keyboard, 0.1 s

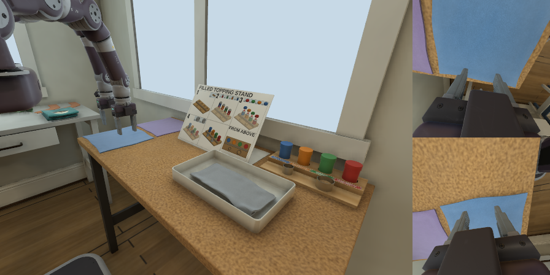R -363 319 882, 1 100 -1, -71 0 -71, 60. L -497 318 1019, 1 100 0, -70 0 -71, 60. Base. Camera 393, 1 37 93, 100 -2 0

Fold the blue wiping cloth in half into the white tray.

R> a3 f3 w2 L> a3 f4 w3
